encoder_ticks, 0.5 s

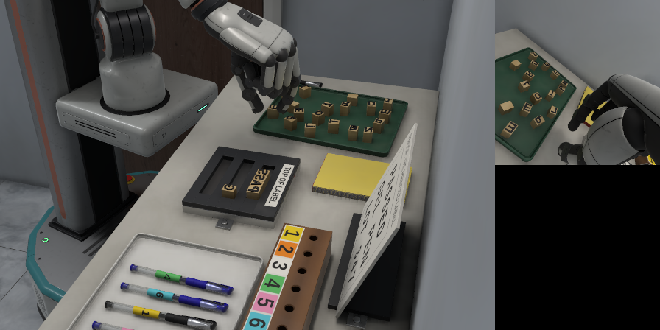R joints 33 -7 118 27 55 -87, 535 -153 85, 8 0 -100, 96 28 8, 8, tips 29 43 177, 30 88 178, 7 57 90, -14 54 83, -30 54 78. Torso joints 295. Camera 1029 -981 598, -46 70 -55, 84 54 -2
2418,1966,3385,2360,2669,1062,8,29,43,177,30,88,178,7,57,90,-14,54,83,-30,54,78,295

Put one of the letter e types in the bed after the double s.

2338,1849,3514,2360,2618,1145,8,29,43,177,29,89,178,7,57,90,-14,54,83,-30,54,78,295
